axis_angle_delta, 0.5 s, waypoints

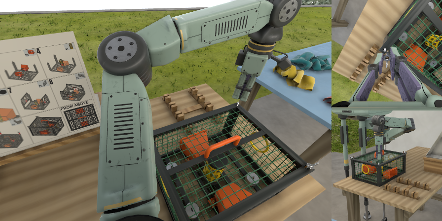R 516 -439 223, 0 0 -100, -61 79 0, 14. Base. Head -24 44. Camera 231 -33 550, 66 -29 -69, -41 -91 0

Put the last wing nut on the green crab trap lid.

position: 0.1 -0.7 -2.1; rotation: 0.00 -0.02 -1.00 2.2; gripper: 0.0
base: 0.0 0.0 0.0
head: -0.1 0.0
